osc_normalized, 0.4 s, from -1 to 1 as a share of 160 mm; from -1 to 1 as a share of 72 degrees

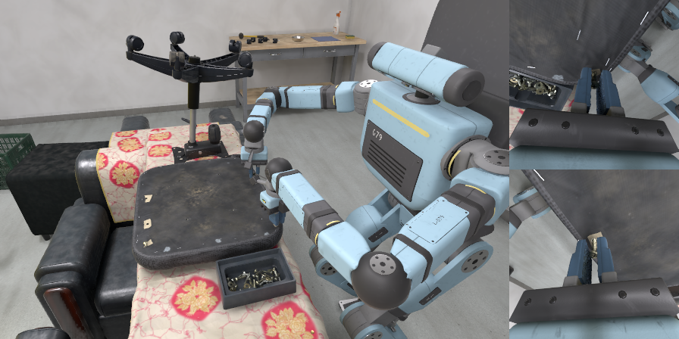R 523 -208 103, 0 0 -100, 97 -24 0, 12. L 512 49 97, 0 1 -100, -95 -32 0, 12. Camera 748 767 753, -19 -82 -54, -97 23 0

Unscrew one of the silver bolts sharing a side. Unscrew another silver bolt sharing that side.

[-0.001, 0.000, 0.001, 0.001, -0.001, 0.713, 1.00, -0.001, 0.000, 0.002, 0.003, -0.001, 0.719, 1.00]
